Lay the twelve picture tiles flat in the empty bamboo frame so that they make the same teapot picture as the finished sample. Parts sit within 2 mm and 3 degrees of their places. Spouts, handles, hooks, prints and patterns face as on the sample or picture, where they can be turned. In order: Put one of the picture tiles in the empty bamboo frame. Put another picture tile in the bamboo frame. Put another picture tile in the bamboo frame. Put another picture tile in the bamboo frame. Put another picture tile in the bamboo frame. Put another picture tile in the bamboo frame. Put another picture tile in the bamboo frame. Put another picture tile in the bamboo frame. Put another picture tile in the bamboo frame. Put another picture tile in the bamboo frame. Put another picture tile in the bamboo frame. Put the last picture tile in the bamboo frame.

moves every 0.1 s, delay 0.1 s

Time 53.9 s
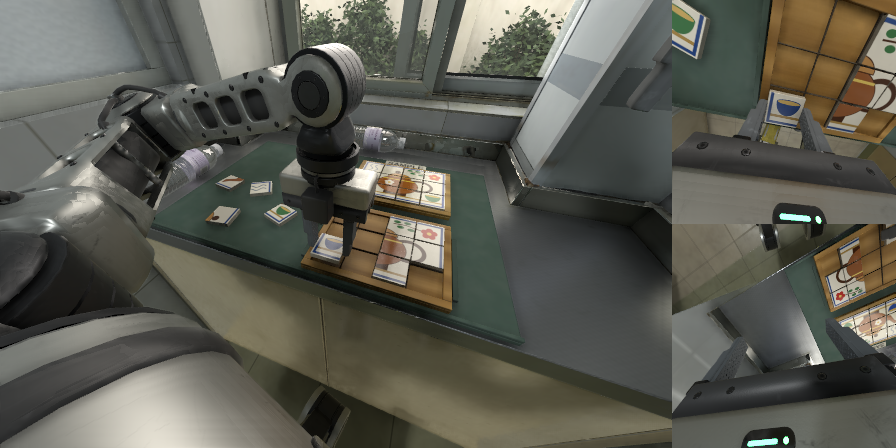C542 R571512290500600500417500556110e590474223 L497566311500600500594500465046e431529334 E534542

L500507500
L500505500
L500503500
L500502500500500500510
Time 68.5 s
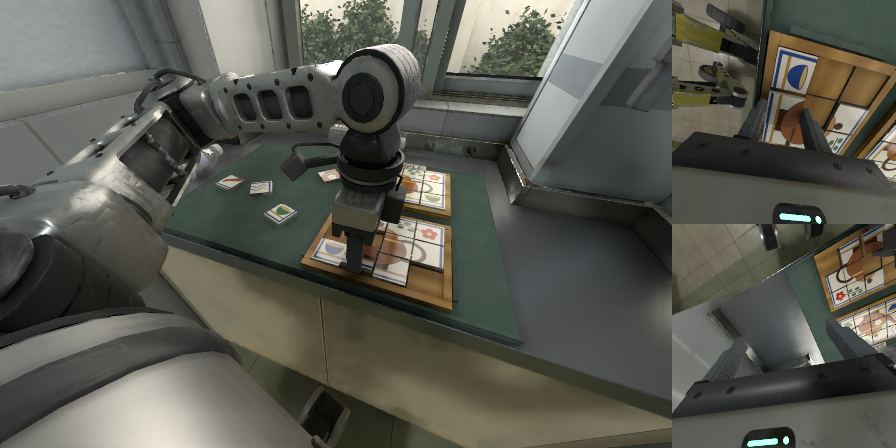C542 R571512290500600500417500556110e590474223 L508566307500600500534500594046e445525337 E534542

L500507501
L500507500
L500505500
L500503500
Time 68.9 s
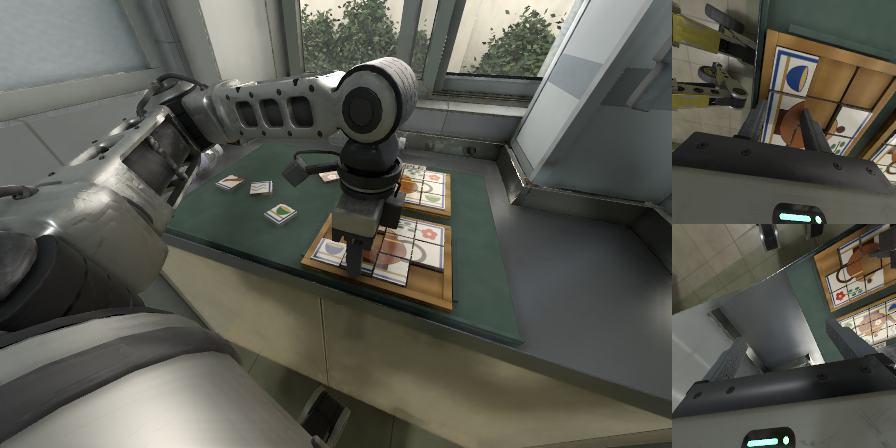C542 R571512290500600500417500556110e590474223 L508569307500600500535500594046e444526337 E534542

L500502500500500500510
hold
hold
hold
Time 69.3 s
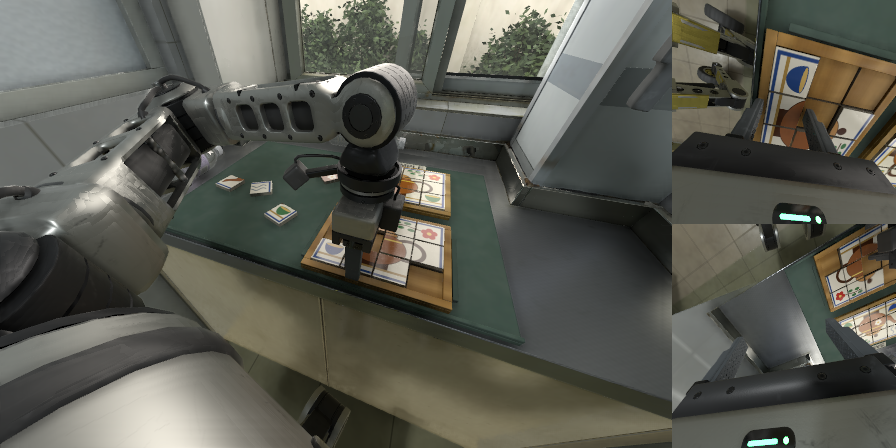C542 R571512290500600500417500556110e590474223 L508569307500600500535500594056e444527337 E534542

hold
L500498500
L500496500
L498492502500502500500
L494488506500504500500
L485486516500508500500
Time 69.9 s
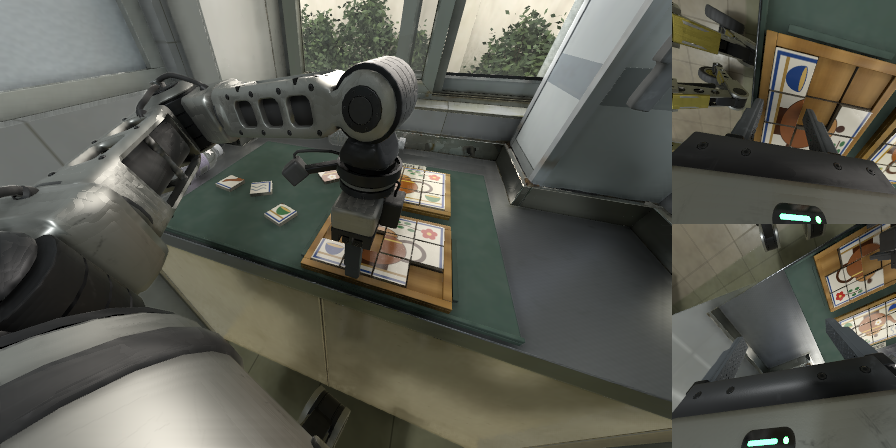C542 R571512290500600500417500556110e590474223 L508567307500600500537500593056e443525337 E534542

L476486526500513500500
L467490535500518500500
L461495541500522500500e453505483
L458498544500524500500e453505479
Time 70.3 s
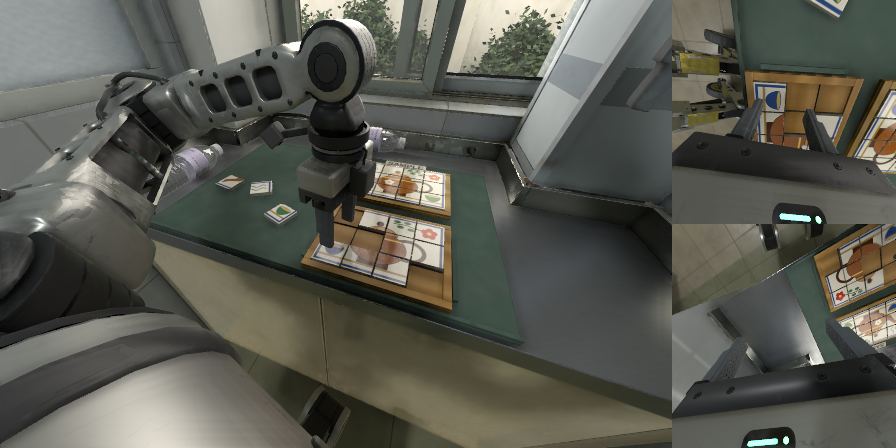C542 R571512290500600500417500556110e590474222 L496562320500600500557500582056e425527331 E534542

L457500544500525501500e459503478
L457500544501524501500e465506479
L458500544501524500500e473505481
L458503545500524500500e478503483
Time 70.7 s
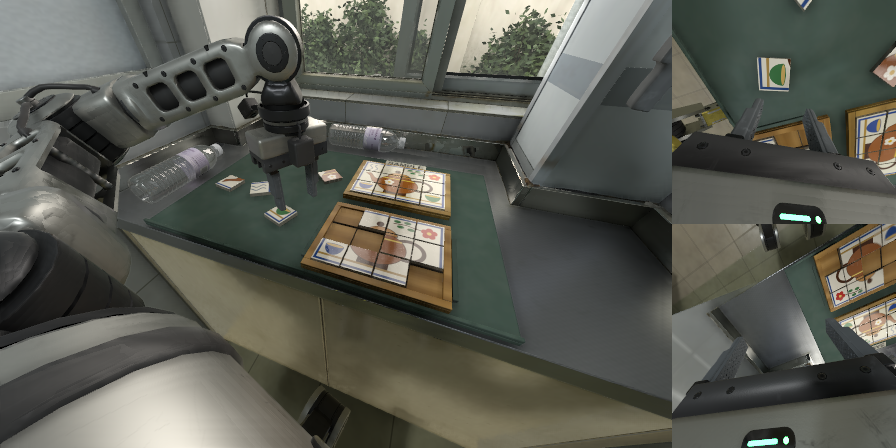C542 R571512290500600500417500556110e590474223 L477561340500600500582500557056e409529322 E534542

L459506544500524500500
L464509537501521500500
L472512530501517501500
L483512520501511501500
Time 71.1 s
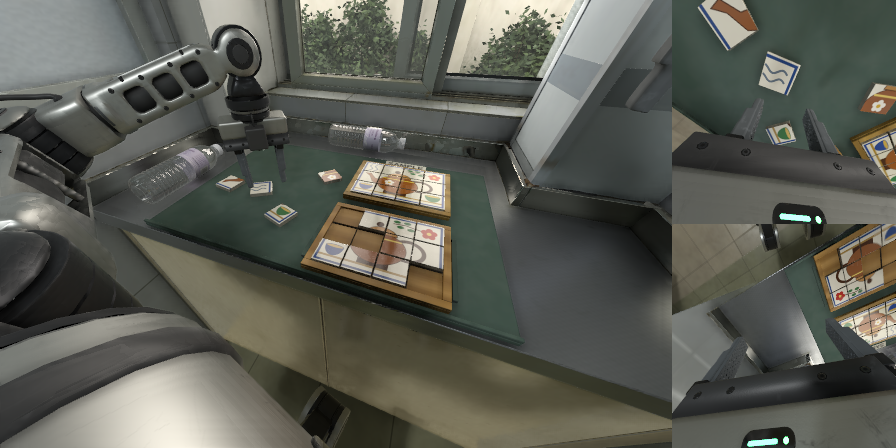C542 R571512290500600500417500556110e590474222 L460564357500600499596500527056e403530317 E534542

L492511510501505500500
L497507503
L500504501
hold
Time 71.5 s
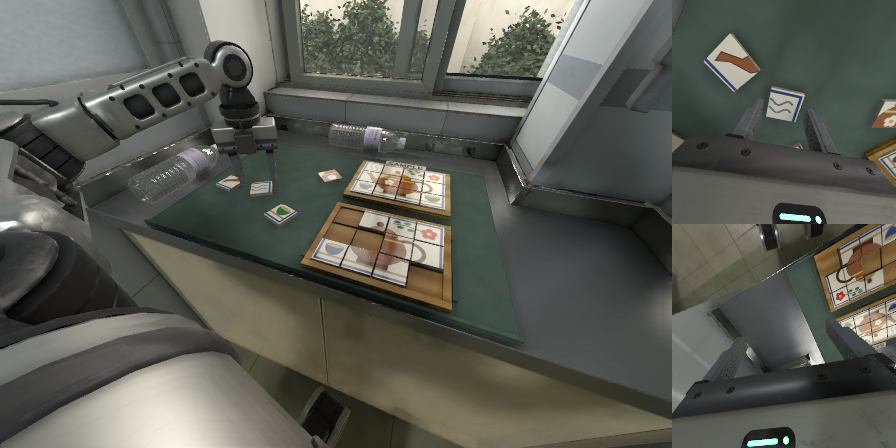C542 R571512290500600500417500556110e590474223 L456568361500600500598500520056e402531316 E534542

hold
hold
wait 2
L500505500500501500500
L500509501
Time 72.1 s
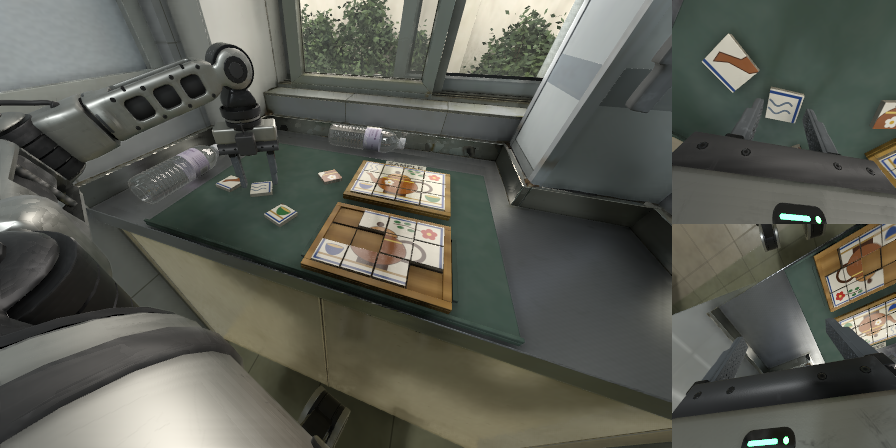C542 R571512290500600500417500556110e590474223 L456569361500600500598500520056e402531316 E534542

L500508501
L500503500500500500486
L500501500
hold
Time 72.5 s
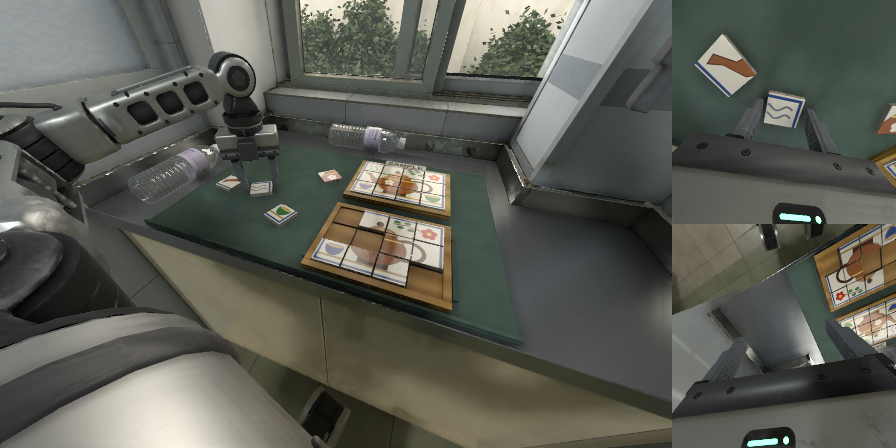C542 R571512290500600500417500556110e590474223 L456571361500600500598500519046e402531316 E534542

L500500500500500500493
hold
L500500500500500500504
hold
L500498500
L501495500
L503489498500499500500
L507484496500496500500
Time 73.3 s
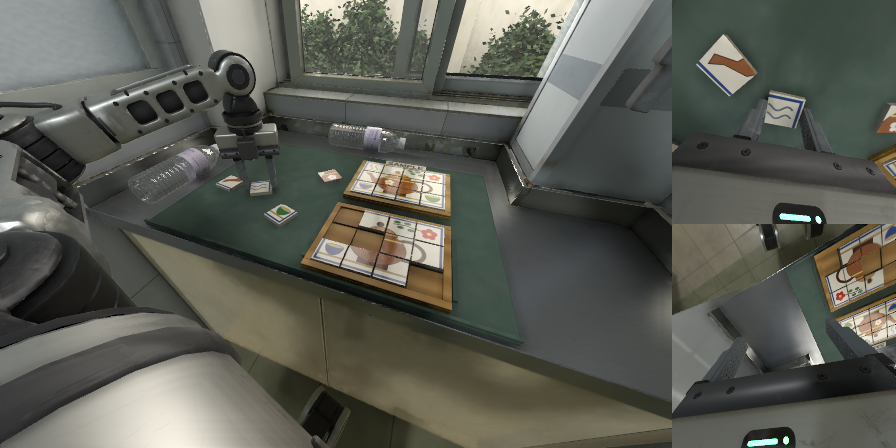C542 R571512290500600500417500556110e590474222 L457570361500600500598500519046e403531316 E534542

L517482491500490500500
L528483485500483500500
L539487479500477500500
L545493475500473500500e524496518
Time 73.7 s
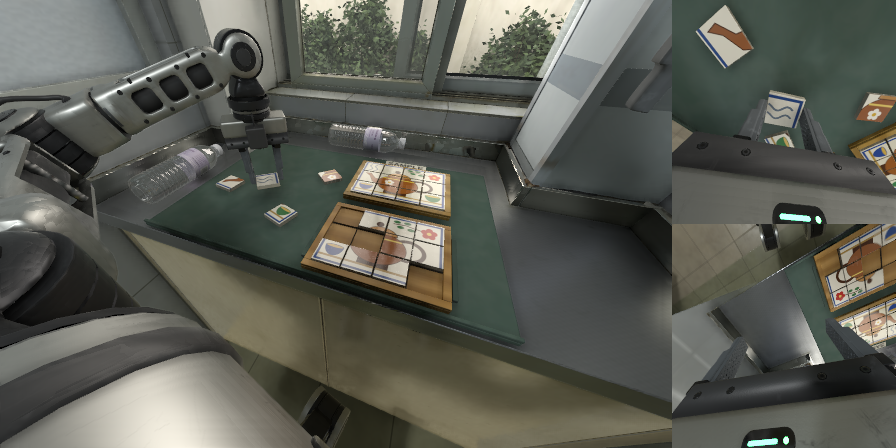C542 R571512290500600500417500556110e590474223 L466562356500600500592500538046e409530322 E534542

L548497473500471500500e528494519
L549499473499470500500
L549500473499470499500
L547501474500471499500
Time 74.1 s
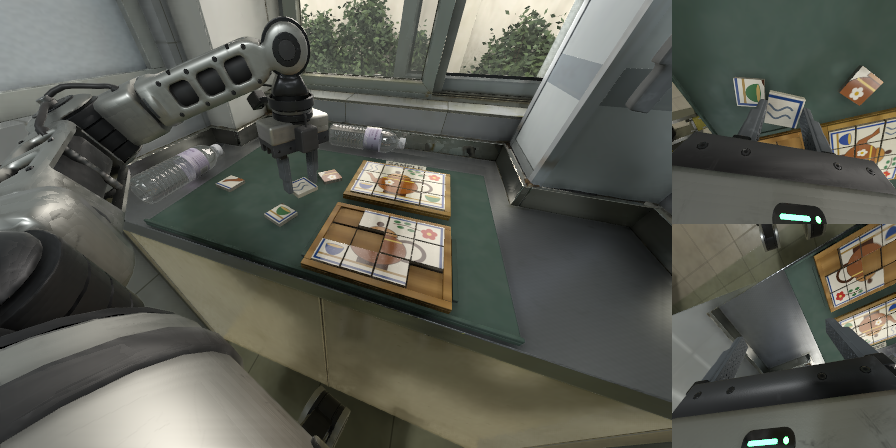C542 R571512290500600500417500556110e590474223 L487561344499600500568501574046e423528330 E534542

L541502477500474500500
L533504482500479500500
L521506489500487500500
L510508495500493499500
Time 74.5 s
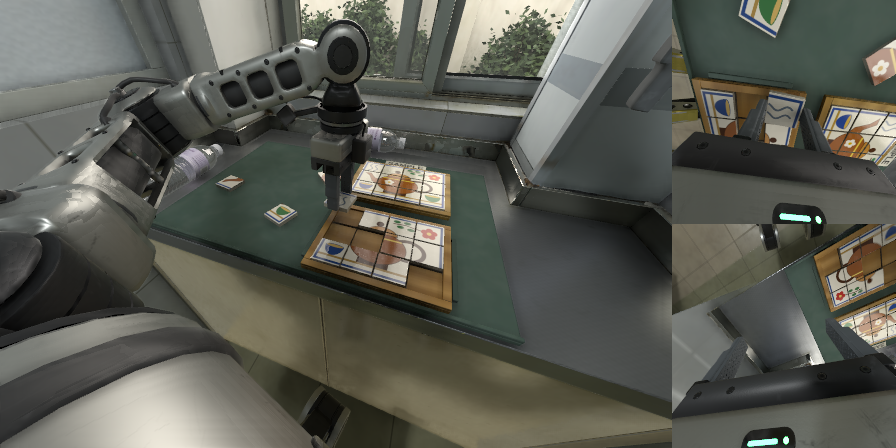C542 R571512290500600500417500556110e590474223 L504562335499600500538500592046e436528335 E534542

L503508498
L500507499
L500504500
L500502501
